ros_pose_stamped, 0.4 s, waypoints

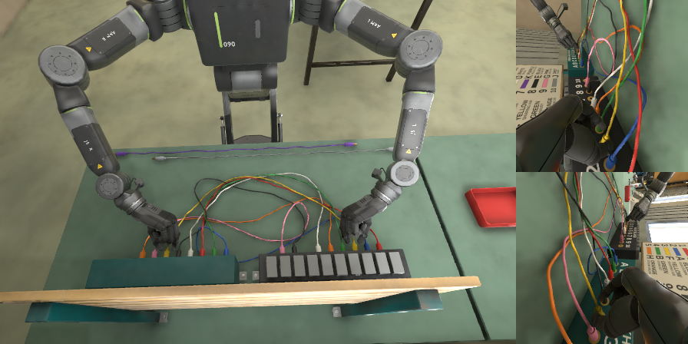R 629 -243 62, 72 2 -69, -1 100 1, 9, tips 15 30 124, 15 64 126, 7 43 74, -10 41 66, -22 39 59. L 636 290 63, 72 -4 -70, 3 100 -2, 9, tips 15 -30 125, 16 -64 125, 6 -43 74, -10 -40 66, -22 -39 60. Base. Camera 832 32 809, -50 -1 -87, 4 100 -3
right_pose: {position: {x: 0.6293, y: -0.2427, z: 0.0619}, orientation: {x: -0.001, y: 0.920, z: 0.009, w: 0.393}}
right_gripper: {position: 0.0090}
right_thumb: {thumb_x: 0.0148, thumb_y: 0.0298, thumb_z: 0.1241}
right_index: {index_x: 0.0150, index_y: 0.0643, index_z: 0.1256}
right_middle: {middle_x: 0.0066, middle_y: 0.0433, middle_z: 0.0739}
right_ring: {ring_x: -0.0100, ring_y: 0.0406, ring_z: 0.0662}
right_little: {little_x: -0.0217, little_y: 0.0391, little_z: 0.0594}
left_pose: {position: {x: 0.6361, y: 0.2900, z: 0.0625}, orientation: {x: 0.009, y: 0.921, z: -0.015, w: 0.390}}
left_gripper: {position: 0.0091}
left_thumb: {thumb_x: 0.0151, thumb_y: -0.0295, thumb_z: 0.1246}
left_index: {index_x: 0.0156, index_y: -0.0639, index_z: 0.1254}
left_middle: {middle_x: 0.0063, middle_y: -0.0434, middle_z: 0.0735}
left_ring: {ring_x: -0.0099, ring_y: -0.0403, ring_z: 0.0660}
left_little: {little_x: -0.0216, little_y: -0.0388, little_z: 0.0596}
base: {forward: 0.0000, left: 0.0000, turn_left: 0.000}

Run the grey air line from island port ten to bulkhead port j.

right_pose: {position: {x: 0.6075, y: -0.2456, z: 0.0828}, orientation: {x: 0.059, y: 0.918, z: -0.013, w: 0.391}}
right_gripper: {position: 0.0089}
right_thumb: {thumb_x: 0.0147, thumb_y: 0.0293, thumb_z: 0.1242}
right_index: {index_x: 0.0146, index_y: 0.0641, index_z: 0.1256}
right_middle: {middle_x: 0.0065, middle_y: 0.0433, middle_z: 0.0736}
right_ring: {ring_x: -0.0100, ring_y: 0.0406, ring_z: 0.0658}
right_little: {little_x: -0.0215, little_y: 0.0391, little_z: 0.0595}
left_pose: {position: {x: 0.6144, y: 0.2993, z: 0.0835}, orientation: {x: -0.046, y: 0.920, z: 0.007, w: 0.390}}
left_thumb: {thumb_x: 0.0147, thumb_y: -0.0297, thumb_z: 0.1247}
left_index: {index_x: 0.0155, index_y: -0.0636, index_z: 0.1254}
left_middle: {middle_x: 0.0062, middle_y: -0.0437, middle_z: 0.0740}
left_ring: {ring_x: -0.0099, ring_y: -0.0405, ring_z: 0.0658}
left_little: {little_x: -0.0211, little_y: -0.0389, little_z: 0.0590}
base: {forward: 0.0001, left: 0.0000, turn_left: 0.000}
